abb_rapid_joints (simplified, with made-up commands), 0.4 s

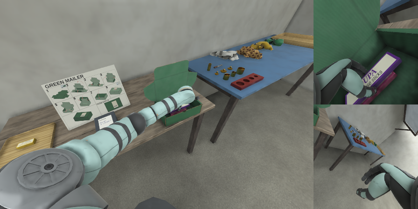R joints 16 79 -7 133 69 -82 80, 454 -334 954, 14 -1 -99, 99 -6 14, 22, tips 13 22 104, 18 57 105, 4 57 105. L joints 60 23 -32 57 42 -107 115, 658 243 815, 0 0 -100, -59 -81 0, 35, tips 13 -15 104, 18 -63 106, 3 -63 105. Torso joints 228. Base. Head 31 36. Camera 143 44 1358, 60 42 -68, 51 -86 -8
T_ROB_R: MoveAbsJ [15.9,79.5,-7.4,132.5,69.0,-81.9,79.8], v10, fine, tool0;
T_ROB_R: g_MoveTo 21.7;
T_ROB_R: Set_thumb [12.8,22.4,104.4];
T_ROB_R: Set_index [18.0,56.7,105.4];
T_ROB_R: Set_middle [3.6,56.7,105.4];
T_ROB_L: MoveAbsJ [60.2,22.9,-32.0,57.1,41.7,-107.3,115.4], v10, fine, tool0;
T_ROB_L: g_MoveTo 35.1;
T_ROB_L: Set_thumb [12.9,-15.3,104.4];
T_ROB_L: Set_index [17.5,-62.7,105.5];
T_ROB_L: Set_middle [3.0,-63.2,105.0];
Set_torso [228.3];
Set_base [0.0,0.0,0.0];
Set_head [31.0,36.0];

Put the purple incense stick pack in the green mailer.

T_ROB_R: Set_thumb [12.9,22.2,104.4];
T_ROB_R: Set_index [18.0,56.1,105.4];
T_ROB_R: Set_middle [3.7,56.9,105.4];
T_ROB_L: g_MoveTo 39.3;
T_ROB_L: Set_thumb [12.7,-13.0,104.7];
T_ROB_L: Set_index [17.6,-65.4,105.7];
T_ROB_L: Set_middle [3.2,-65.8,105.4];
Set_base [0.0,-0.1,0.0];
